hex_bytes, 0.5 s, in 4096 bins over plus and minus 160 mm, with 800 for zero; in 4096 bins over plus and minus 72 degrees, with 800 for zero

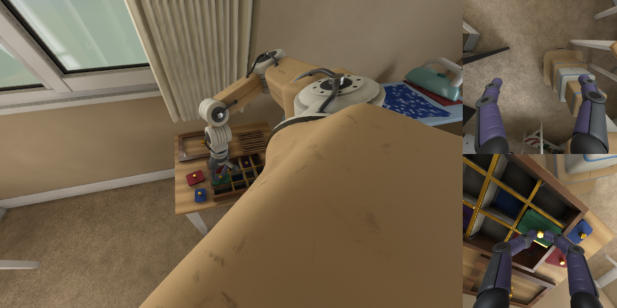R -45 587 315, -2 100 -8, -69 -7 -72, 8, tips 0 -12 146, 0 12 146. L -419 335 -155, 0 100 0, 53 0 85, 126, tips 0 75 146, 0 -74 147. Base. Head -58 54. Camera 655, 0 81 59, 100 0 0

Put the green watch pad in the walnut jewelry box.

8117F98988227BD7FDFFF8008008008008008008047FE802800800800000800800800800800800800800800800800
